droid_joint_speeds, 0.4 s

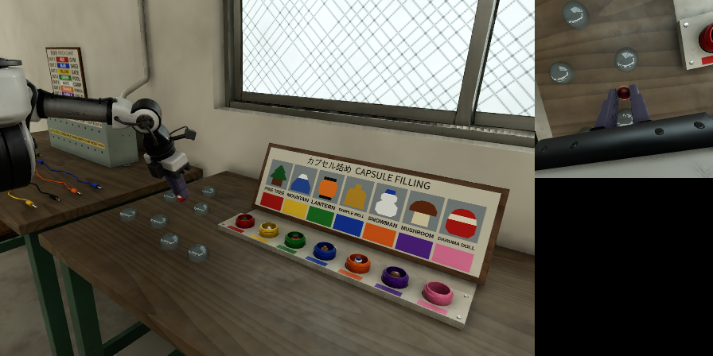R joints -89 96 96 126 -77 -66 -42, 671 174 77, 36 1 -93, 2 -100 0, 19. Torso joints 641. Base. Camera 137 -526 416, 75 58 -33, 62 -79 2

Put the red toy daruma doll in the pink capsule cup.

[0.58, 0.02, -0.04, 0.06, 0.01, -0.26, -0.61, 0.85, 0.001, 0.000, 0.000, 0.000]
